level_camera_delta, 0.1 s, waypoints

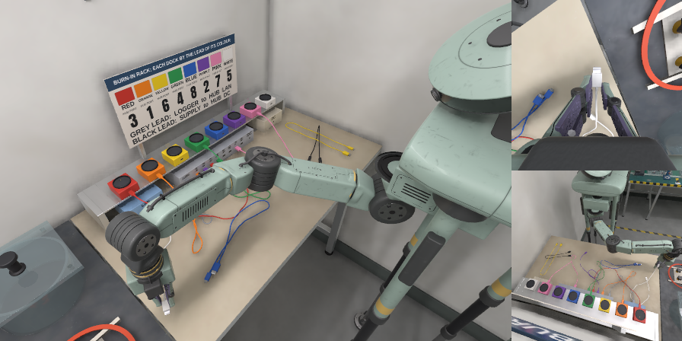R -221 671 299, -1 100 0, -92 -1 -40, 15. Base. Camera 1582, 0 67 74, 100 1 0

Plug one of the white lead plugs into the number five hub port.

R524471557500550499493 B500500500
